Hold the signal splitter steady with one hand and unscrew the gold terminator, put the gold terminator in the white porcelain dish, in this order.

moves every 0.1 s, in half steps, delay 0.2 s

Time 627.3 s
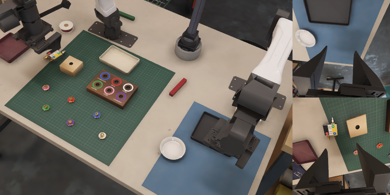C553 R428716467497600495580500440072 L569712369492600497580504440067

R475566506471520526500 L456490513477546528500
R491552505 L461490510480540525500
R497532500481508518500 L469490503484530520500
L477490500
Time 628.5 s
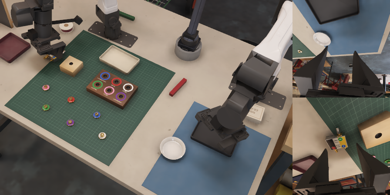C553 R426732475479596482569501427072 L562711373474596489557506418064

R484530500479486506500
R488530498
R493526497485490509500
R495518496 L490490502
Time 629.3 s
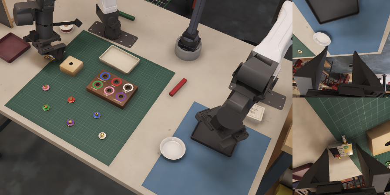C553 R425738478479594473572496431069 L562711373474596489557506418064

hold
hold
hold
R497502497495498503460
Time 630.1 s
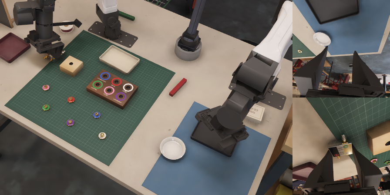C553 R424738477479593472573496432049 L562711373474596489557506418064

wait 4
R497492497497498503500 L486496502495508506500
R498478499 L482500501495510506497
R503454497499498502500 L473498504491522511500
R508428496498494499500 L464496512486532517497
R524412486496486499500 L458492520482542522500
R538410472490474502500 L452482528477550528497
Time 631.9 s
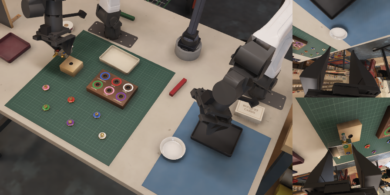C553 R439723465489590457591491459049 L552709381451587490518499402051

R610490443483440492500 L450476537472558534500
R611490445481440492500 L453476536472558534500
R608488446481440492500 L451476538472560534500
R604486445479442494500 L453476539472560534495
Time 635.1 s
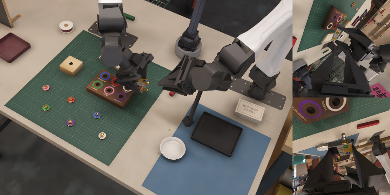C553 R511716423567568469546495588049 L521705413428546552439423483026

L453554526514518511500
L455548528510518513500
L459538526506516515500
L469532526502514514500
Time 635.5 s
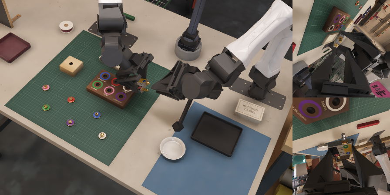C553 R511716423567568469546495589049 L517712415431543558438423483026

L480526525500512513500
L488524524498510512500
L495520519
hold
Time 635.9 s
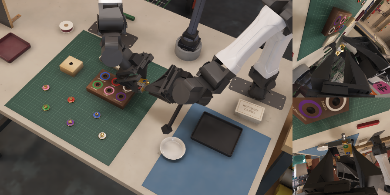C553 R511716423567568469546495589049 L512717418433539563441421486026

hold
hold
L498512512502504501474
hold
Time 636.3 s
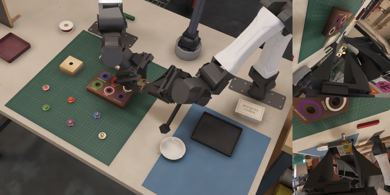C553 R511716423567568469546495589049 L511718419433538563442419487026

hold
hold
L504518511509500495500
L502516510539482475500
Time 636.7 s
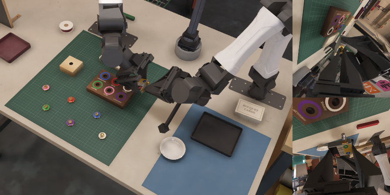C553 R511716423567568470546494589049 L511717419432537563444418488008

L501514508572462452500
L499512507602444431500
L497508503623430417500
L499506502634422410500
L497506500641418405500
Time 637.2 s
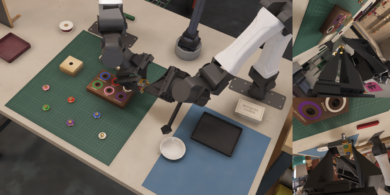C553 R511717423566569470546494588049 L510718419430533563437429467008

L497506497642416404500
L498506496645414403500
L497508495646414405500
L497508495646412405500
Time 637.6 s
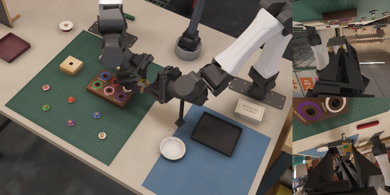C553 R511717424566569470546494588049 L510717418421528555440487421007

R511482483 L496510492648412403500
L495510491647410400500
L496512489647410400500
L496514489648410399500
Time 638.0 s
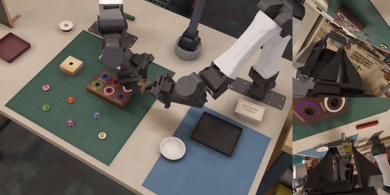C553 R511717424567568471546494589049 L510717418415531542479555419007

L498516490647410398500
L499518489647410398500
L499518492647410398500
L502518494645410396500
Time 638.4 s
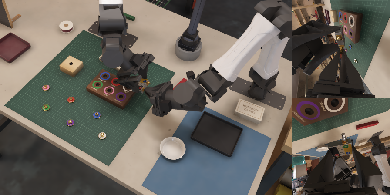C553 R511717424567568471546494589049 L510717417416542534532589469007

L501518496645410396500
L501516498640414400500
L501514498612430418500
L500514497
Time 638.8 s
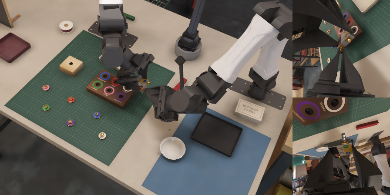C553 R511717424567568471546494589049 L510718417423554534564567538007

L500512497549470462500
L498512496
L498512496517488483518
hold
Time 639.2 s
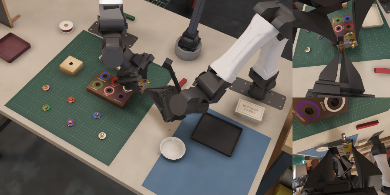C553 R511717424567568470546494589049 L510718417430559540563524574007

hold
hold
L497510495499500494500
L497508495470516515500
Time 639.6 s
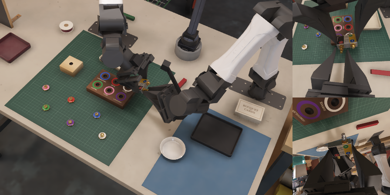C553 R511717424567568470546494589049 L510718417431560541561517577025

L495506493436538538500
L495504493403556560500
L493500489379570577500
L490496487364578588500
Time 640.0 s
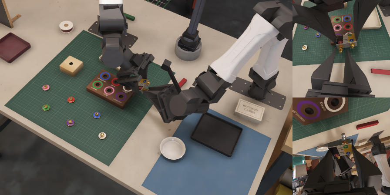C553 R511717424567568470546494589049 L511718417431560541563523574025

L492496488358580593500
L493496489354582595500
L493494492352584597500
L498492496355586597500
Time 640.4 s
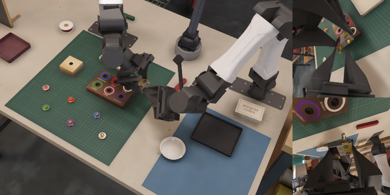C553 R511717424567568470546494589049 L510717417423554535564571529025

L500484503356588599500
L502478507356590599500
L504478511354592601500
L506482515356592599500
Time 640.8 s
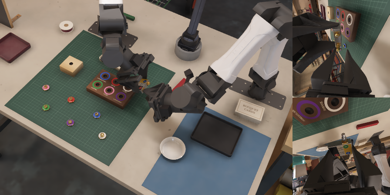C553 R511717424567568470546494589049 L509718415416543533530587461025

L507488516357592598500
L511492519358592596500
L511498519359592595500
L511504519361590593500
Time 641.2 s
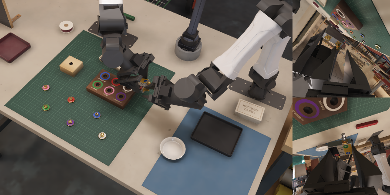C553 R512716424567568471545493589049 L509716416415531542475547415025

L511510514362588592500
L510514510362586589500
L511516506368580584500
L510514503394562564500
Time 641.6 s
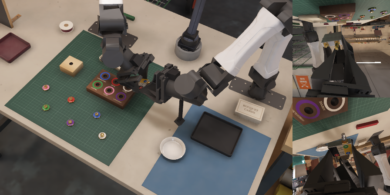C553 R511717424567568471546494589049 L509714417423527557437473427025

hold
hold
hold
L500512490486504502500
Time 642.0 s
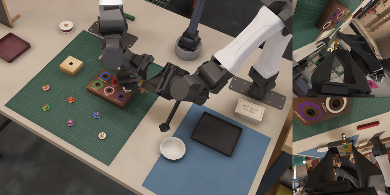C553 R511717423566569470546494589049 L510714419432532565440424475025

L499510489493502499500
L498514486
L498522486496500499500
L500528484
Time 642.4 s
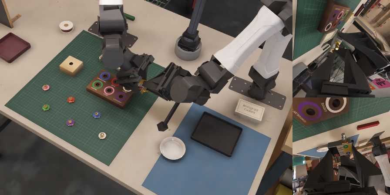C553 R511717423566569470546494589049 L510715419433535566443420484025

L501532486496500499500
L502534488
L503536490
L503532493496498499500
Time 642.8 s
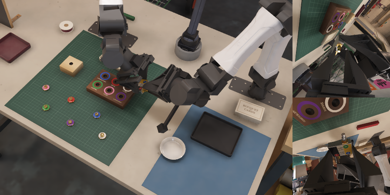C553 R511717423567569470546494589049 L511717419434535566442420485025

hold
L503524493
hold
L500518490496498499475
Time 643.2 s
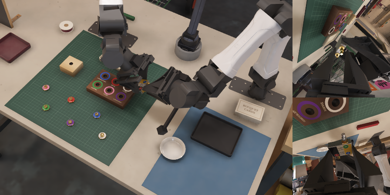C553 R511717423567569470546494589049 L511719418434536566442420486025

hold
hold
L503522493
L503522493503494493500
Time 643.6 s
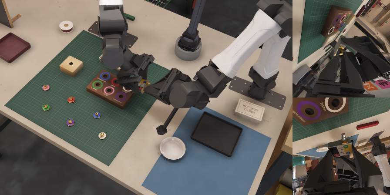C553 R511717423567569471546494589049 L510719418433535566443419486007

L505520491531478474500
L502518491566458450500
L500516490596438429500
L500514490617426415500
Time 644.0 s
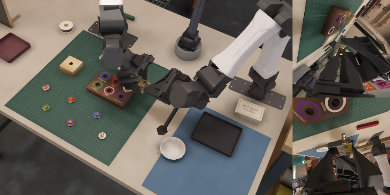C553 R511717423566569471546494589049 L510718418433534566442421482007

L500512490629418406500
L502510488636414402500
L502510488638410398500
L500510487641410398500
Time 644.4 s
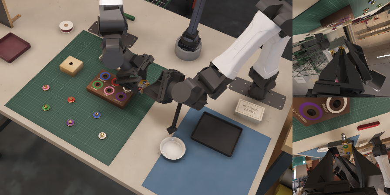C553 R511717423566569470546494588049 L510718418426527562433461436007

L498510486643408399500
L497512482643408399500
L495514481643408399500
L495516481644406398500
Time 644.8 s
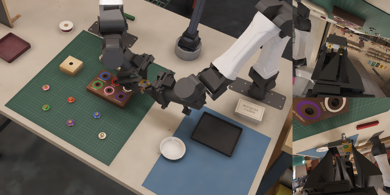C553 R511717423567568471546494589049 L510718418417528549460532414007

L495520481645406396500
L497522482647406395500
L500524484647406395500
L501526486645408393500
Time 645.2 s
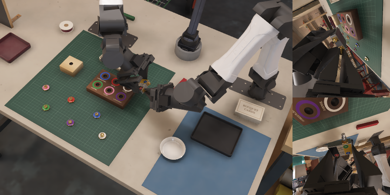C553 R512717423567568471545493589049 L510717417415536538511583446007

L502526488645408393500
L503526493645408393500
L502524494645408393500
L503522497640414397500
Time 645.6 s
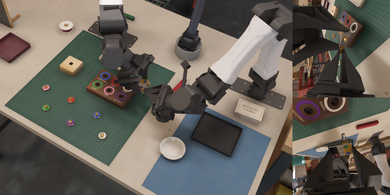C553 R512717423567568471545493589049 L510718417419548534555583512007

L503522497612430415500
L501520496579450438500
hold
hold
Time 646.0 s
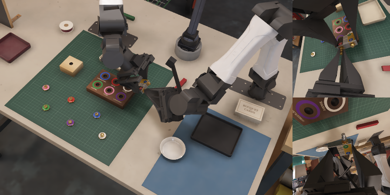C553 R512717423567568471545493589049 L510718417428557539564535568007

L501518493516488480518
hold
hold
hold
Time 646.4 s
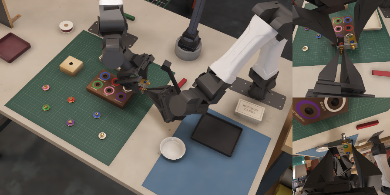C553 R511717423567568471545493589049 L510719417430558541561519577021

L496514492498498493500
L496512492469516513500
L496510489433536536500
L494506488401556559500
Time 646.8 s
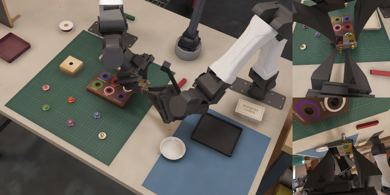C553 R511717423567568471545493589049 L511719417431559542561517577025

L493502484377568576500
L491498482366576587500
L492498481359580592500
L494496482357582595500
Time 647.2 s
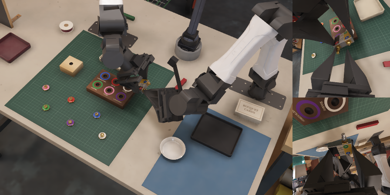C553 R511717423567568471545493589049 L511719418427557537568553551025

L497496485355582597500
L500492490355584597500
L504490495357586598500
L507486501357588598500
